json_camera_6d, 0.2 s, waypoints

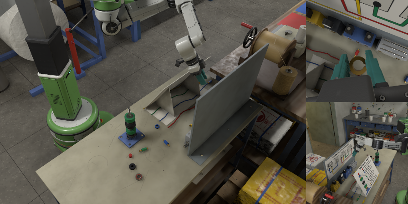R 260 -114 1378, 50 67 54, -22 71 -68, 32. Base. Camera 1231, 0 -70 -72
{"arm": {"position": [0.260, -0.114, 1.378], "rotation": [0.836, -0.224, -0.500, -0.215, 0.705, -0.676], "gripper": 0.032}, "base": [0.000, 0.000, 0.000]}

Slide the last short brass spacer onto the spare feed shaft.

{"arm": {"position": [0.235, -0.098, 1.360], "rotation": [0.790, -0.122, -0.601, -0.382, 0.667, -0.639], "gripper": 0.000}, "base": [0.000, 0.000, 0.000]}
